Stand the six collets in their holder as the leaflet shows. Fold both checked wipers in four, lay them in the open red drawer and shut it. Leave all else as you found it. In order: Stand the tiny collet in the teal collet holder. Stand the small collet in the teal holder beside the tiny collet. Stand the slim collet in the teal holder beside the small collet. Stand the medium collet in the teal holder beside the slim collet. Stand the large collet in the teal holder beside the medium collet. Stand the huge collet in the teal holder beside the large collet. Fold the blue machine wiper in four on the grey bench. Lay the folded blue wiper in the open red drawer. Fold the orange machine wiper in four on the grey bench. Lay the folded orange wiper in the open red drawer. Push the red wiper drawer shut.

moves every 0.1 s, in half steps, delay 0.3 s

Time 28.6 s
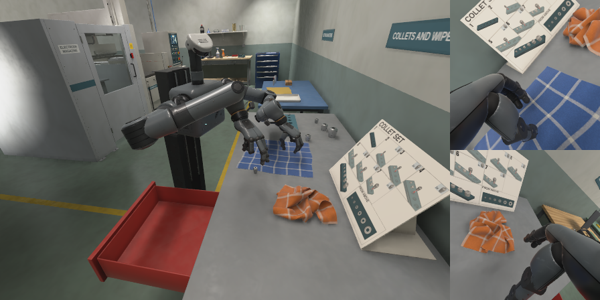C529 R524603418502600497554496416096t517487622i529606623m506607625r487540567e431570402 L575633479501600500416501554041t517482623i526425625m506425625r487460567e567596584

L404498446498538500500
L400498449498538500500
L404500456498536500500
L415500464498530500500
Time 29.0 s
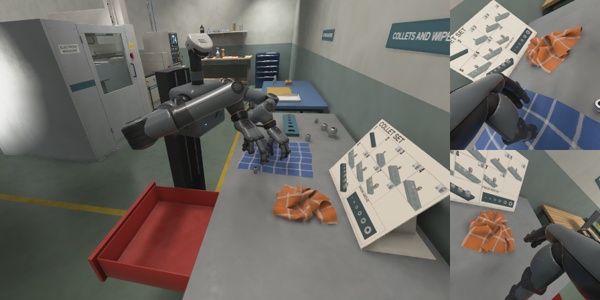C529 R524603418502600497554496416096t517487622i529606623m506607625r487540567e431570402 L556633465502600498434503575041t517482623i526425625m506425625r487460567e568598572

L429500473500526500500e496498462
L452500483500518500500
L471500491498510500500
L487500497498504500500
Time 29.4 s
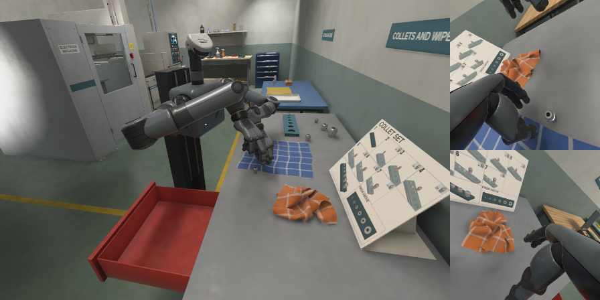C529 R524603418502600497554496416096t517487622i529606623m506607625r487540567e431570402 L536633456502600497454503589041t517482623i526425625m506425625r487460567e567600560

hold
hold
L499506502
L499512504
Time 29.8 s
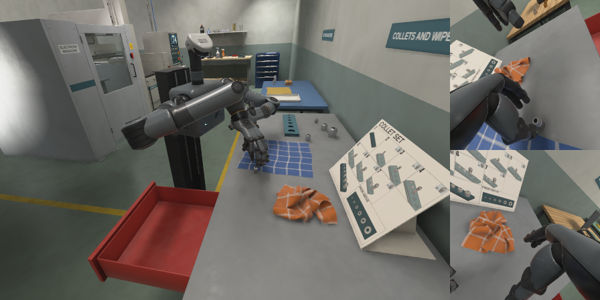C529 R524603418502600497554496416096t517487622i529606623m506607625r487540567e431570402 L531633454502600496460504592041t517482623i526425625m506425625r487460567e566600556

L498520509
L498528509t500498500i500503500m500503500
L497534505t500496500i499506500m500505500
L500534502t500496500m500505500
L500528500t500496500
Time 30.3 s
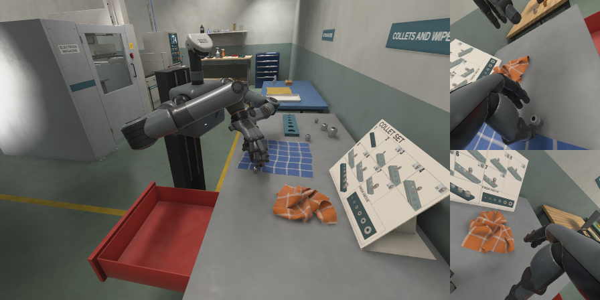C529 R524603418502600497554496416096t517487622i529606623m506607625r487540567e431570402 L531636455501600496460504592041t517482623i526425625m506425625r487460567e566602558

L500518500t500499500i500502500
Lt500495499i500503499m500503499r500500498
Lt500501500i500500499m500501500r500500499
Lt500499500i500499500m500499500r500500501
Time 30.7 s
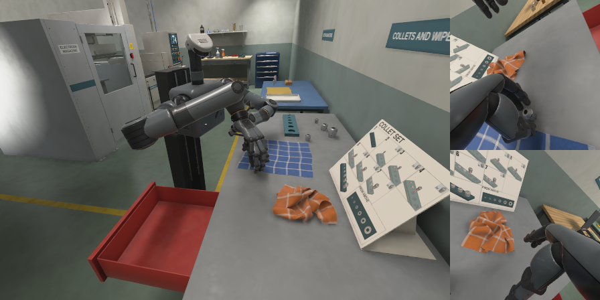C529 R524603418502600497554496416096t517487622i529606623m506607625r487540567e431570402 L531642456502600497460504592031t517478623i526430625m506430625r487460567e565604559

Lt500497501i500503501m500504501r500500501
Li500503500m500505500
Lt500496500i500505500m500505500
Lt500495500i500505500m500506500
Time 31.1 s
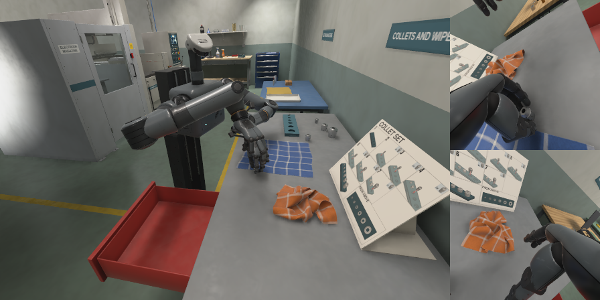C529 R524603418502600497554496416096t517487622i529606623m506607625r487540567e431570402 L531643456501600496460504592029t517476623i526431624m506431624r487460567e564605559

Lt500495500m500505500
Lt500496500i500505500m500506500
Lt500499500i500502500m500501500
Lt500494498i500503499m500503498r500500499
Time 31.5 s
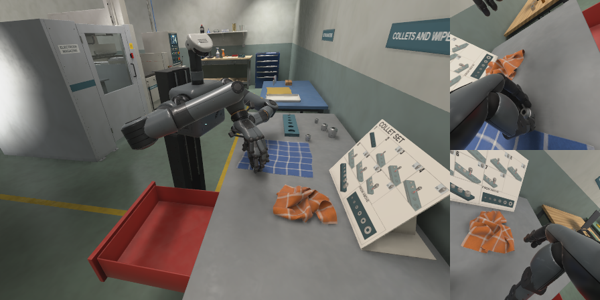C529 R524603418502600497554496416096t517487622i529606623m506607625r487540567e431570402 L531643456501600496460504592017t517471624i525437625m506438625r487460567e564605559

Lt501489497i500504498m500504497r500500497
Lt501486496i500506498m500506497
Lr500500497
Li499507498m500506498r500500497
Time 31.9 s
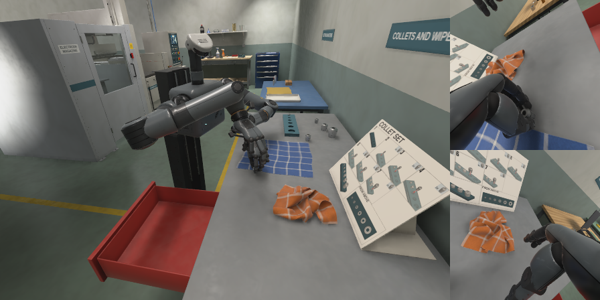C529 R524603418502600497554496416096t517487622i529606623m506607625r487540567e431570402 L531643456501600496460504592013t517469624i525439625m506440624r487460566e564605559

Lr500500497
Lr500500497
hold
L500494500r500499497
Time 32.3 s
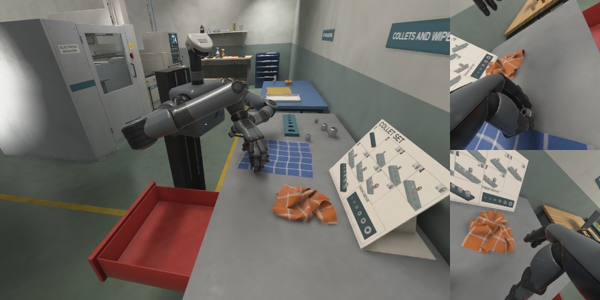C529 R524603418502600497554496416096t517487622i529606623m506607625r487540567e431570402 L531643456501600496460504592012t517469623i525439625m506440624r487460562e564605559

L500484500
L510474499502502501500
L527464501r500499498
L553464507502502501500
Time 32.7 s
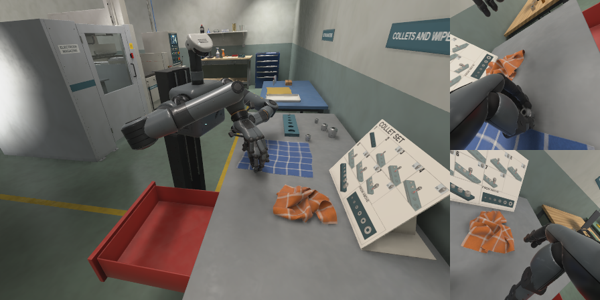C529 R524603418502600497554496416096t517487622i529606623m506607625r487540567e431570402 L531642456501600496460504592012t517469623i525439625m506441625r487459559e564605559

L583474518502502501500e518464547
L599486531504504501500e518460562
L600490543504504501500
L596492554
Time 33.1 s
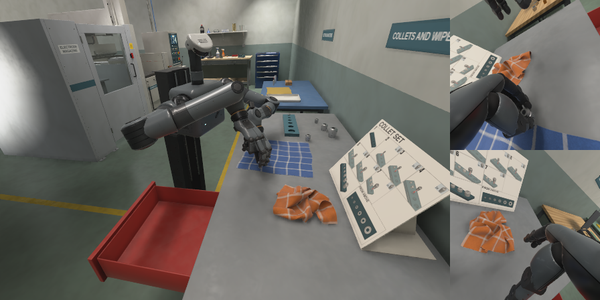C529 R524603418502600497554496416096t517487622i529606623m506607625r487540567e431570402 L541635457500600499462501592012t517469623i525439625m506441625r486458556e568599564

L590494562502502501500
L586494569504502501500
L579494575504500501500
L574494580504500501500
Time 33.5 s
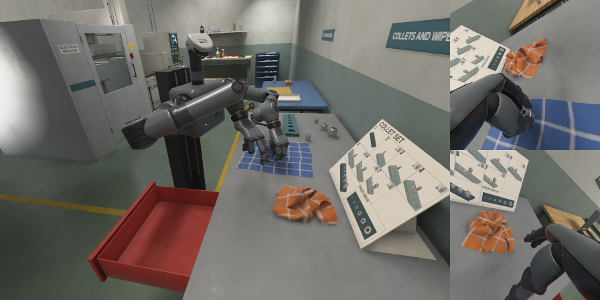C529 R524603418502600497554496416096t517487622i529606623m506607625r487540567e431570402 L559634467500600501464499593012t517469623i525439625m506441625r486458556e569593576

L571494585504500501500
L568494588504498501500e474452577
L562494591502496501500
L557494593502494501500
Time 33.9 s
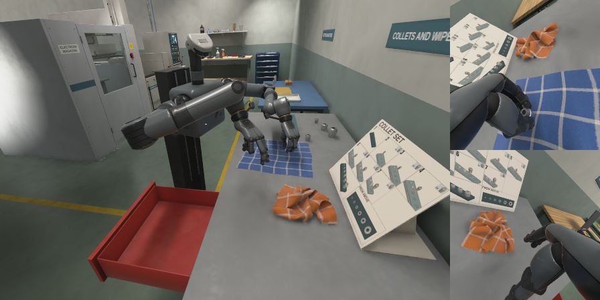C529 R524603418502600497554496416096t517487622i529606623m506607625r487540567e431570402 L576632483499600504465496594012t517469623i525439625m506441625r486458556e566587593

L553496596502494501500
L552496598502494501500
L550496599502492500500
L544496600502490500500
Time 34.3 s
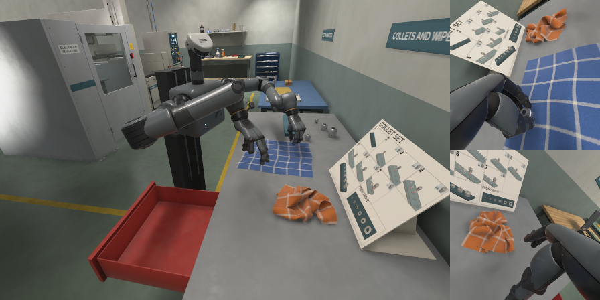C529 R524603418502600497554496416096t517487622i529606623m506607625r487540567e431570402 L588631503498600505462494592012t517469623i525439625m506441625r486458556e560577609

L541496603502488500500
L539496604502488501500
L536496602500488500500
L535498605500486500500
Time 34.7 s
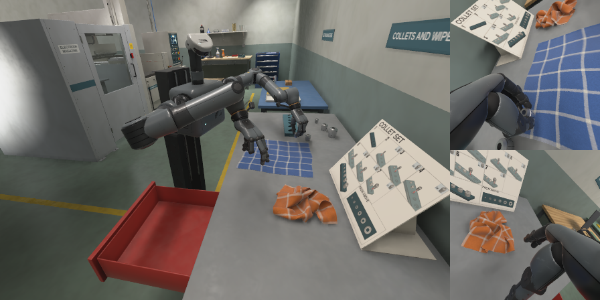C529 R524603418502600497554496416096t517487622i529606623m506607625r487540567e431570402 L599631527497600506455494589012t517469623i525439625m506441625r486458556e547563622

L531500608500484500500
L529500608500482500500
L527498607500480500500
L525498607500480500500
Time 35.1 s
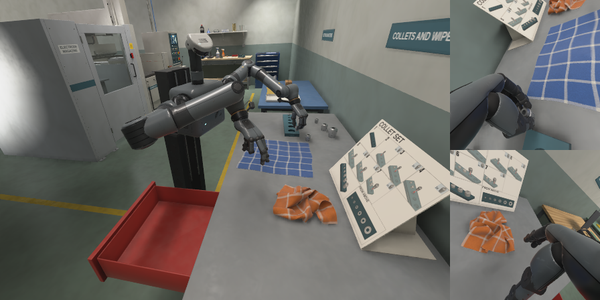C529 R524603418502600497554496416096t517487622i529606623m506607625r487540567e431570402 L606630550496600505447494584012t517469623i525439625m506441625r486458556e536551627

L523500608500480498500e466476504
L519502609500478498500e468482506
L517502609500478498500
L516502612500476498500
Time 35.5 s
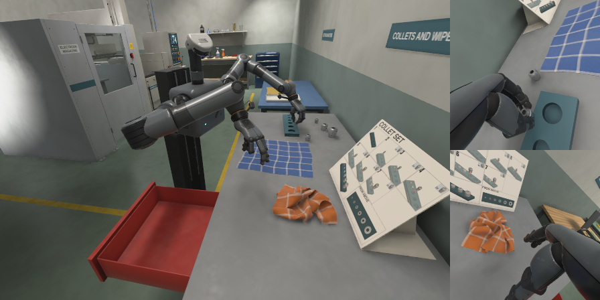C529 R524603418502600497554496416096t517487622i529606623m506607625r487540567e431570402 L612630572497600503435495576012t517469623i525439625m506441625r486458556e528544628

L515504610500476498500
L513506610500476498500
L511508607500476498500
L507510599500476498500
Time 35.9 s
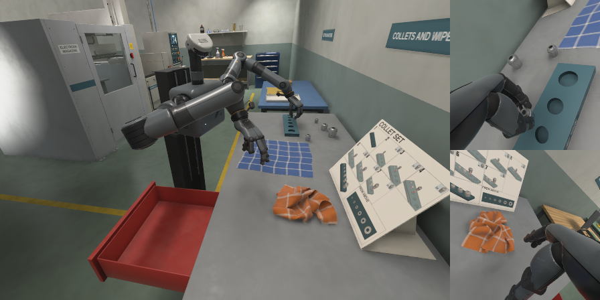C529 R524603418502600497554496416096t517487622i529606623m506607625r487540567e431570402 L615631596498600502423497563012t517469623i525439625m506441625r486458556e523541629

L505512583500480498500
L503512561501486498500
L502512539501490498500
L499508521
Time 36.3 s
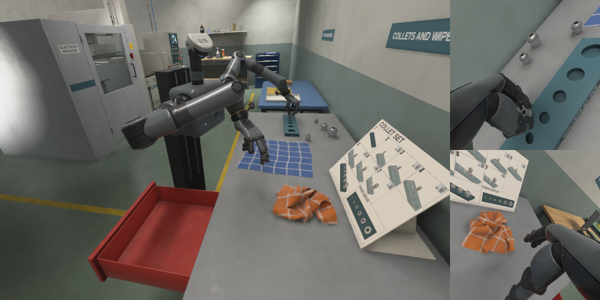C529 R524603418502600497554496416096t517487622i529606623m506607625r487540567e431570402 L617633617499600500413499549012t517469623i525439625m506441625r486458556e521541629

L500504506500498500500
L500500500
hold
hold
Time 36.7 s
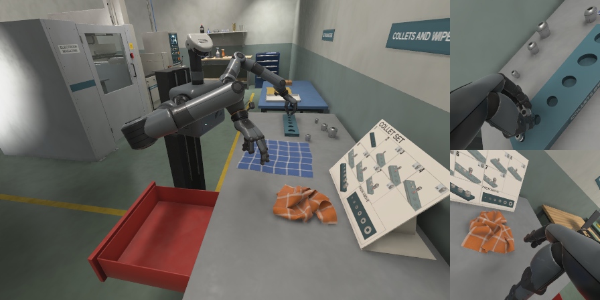C529 R524603418502600497554496416096t517487622i529606623m506607625r487540567e431570402 L617635622500600500411500545012t517469623i525439625m506441625r486458556e521542630

L498500500
L498502500
L496506501
L496508499
L496510499
L498512500
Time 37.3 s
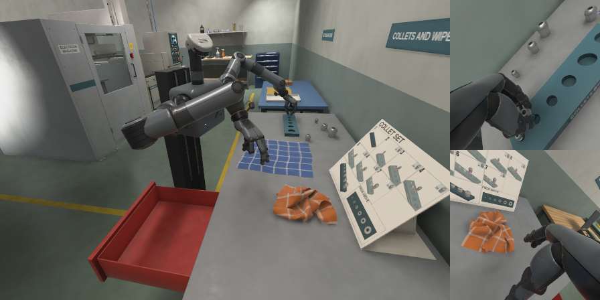C529 R524603418502600497554496416096t517487622i529606623m506607625r487540567e431570402 L617635622500600501411500545012t517469623i525439625m506441625r486458556e521542630

L498512500
L500510500
L500510500
L500510500
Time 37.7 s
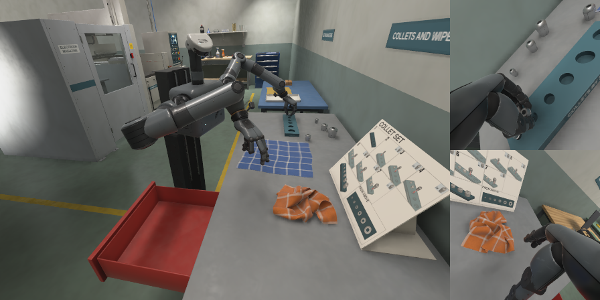C529 R524603418502600497554496416096t517487622i529606623m506607625r487540567e431570402 L616637622500600500411500545012t517469623i525439625m506441625r486458556e522542630

L500508500
L500508500
L500508500
L500506500
